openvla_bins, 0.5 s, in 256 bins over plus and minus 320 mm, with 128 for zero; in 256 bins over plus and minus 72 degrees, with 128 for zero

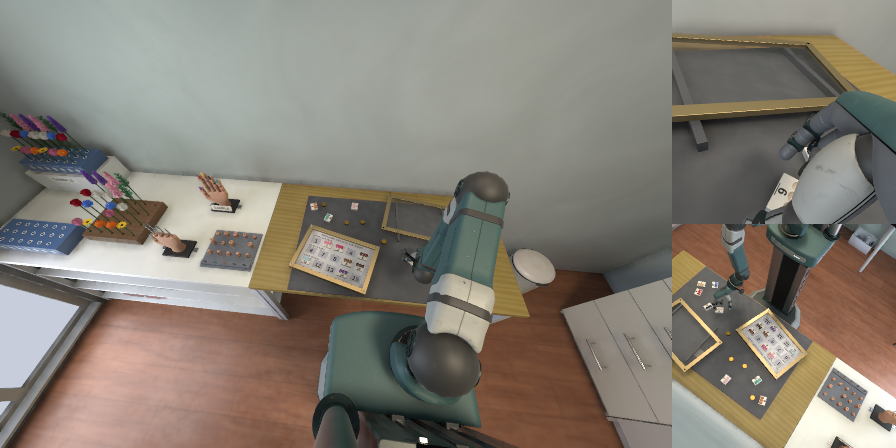R 332 137 996, -27 18 95, 83 -46 32, 36, tips 15 11 124, 15 82 125, 6 44 74. Base. Camera 967, 0 -56 -83

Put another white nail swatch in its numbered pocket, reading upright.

135 134 136 129 130 132 97 128 128 128 128 128 128 128 128 128 128 128 128
